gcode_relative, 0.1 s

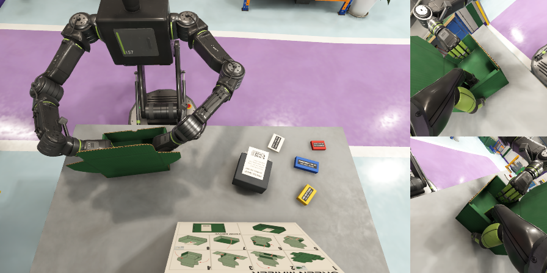R 552 -110 818, 2 3 -100, -26 97 2, 3, tips 17 34 124, 24 53 126, 4 51 124, -12 48 121, -27 50 109. L 544 118 830, 0 0 -100, -4 100 0, 21, tips 17 -33 123, 21 -69 126, 4 -69 125, -13 -68 121, -27 -65 109. Base. Camera 922 244 1657, -46 3 -89, 5 100 2

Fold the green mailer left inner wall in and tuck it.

T1 G91 G1 X0.0 Y0.0 Z0.0 A0.0 B0.0 C0.0 S0.0
T2 G91 G1 X0.7 Y0.5 Z0.0 A-0.1 B0.0 C-1.9 S5.6
T2 M100 (thumb) -0.6 -1.7 -0.6
T2 M100 (index) -0.4 1.2 -0.5
T2 M100 (ring) 0.0 1.3 -0.4
